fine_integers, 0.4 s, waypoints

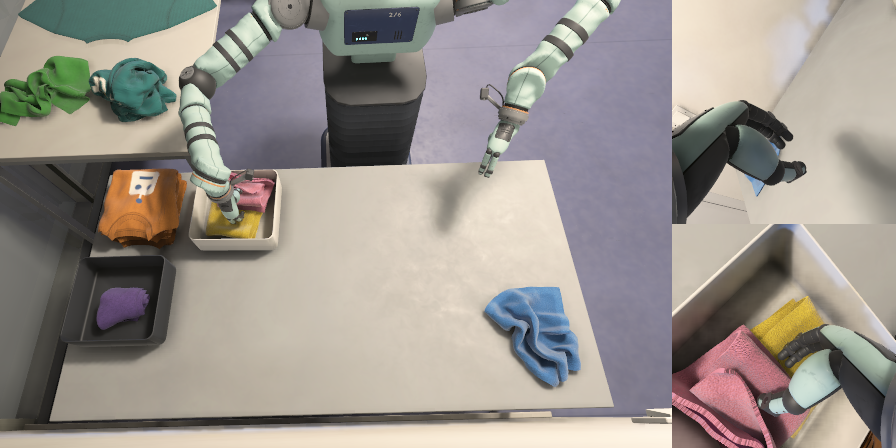R 508 -398 811, -62 7 -78, 77 -8 -63, 46, tips 12 10 104, 18 69 105, 3 69 105. L 506 232 943, 19 -8 -98, -89 41 -21, 28, tips 12 -19 104, 18 -60 105, 3 -60 105. Base. Camera 1045 -122 1797, -42 -1 -91, 3 100 -3
50818,-39805,81142,-19125,-17180,6083,4633,1248,1006,10407,1812,6889,10484,329,6907,10535,50563,23226,94270,-16300,25378,-2623,2756,1237,-1944,10444,1798,-5959,10499,332,-5962,10511,0,0,0

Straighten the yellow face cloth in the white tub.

50218,-39785,80942,-18904,-16968,6352,3937,1252,1528,10461,1810,6445,10485,331,6634,10515,50557,23243,94270,-16305,25381,-2642,2690,1249,-1921,10446,1795,-5965,10497,337,-5875,10504,-34,-3,1
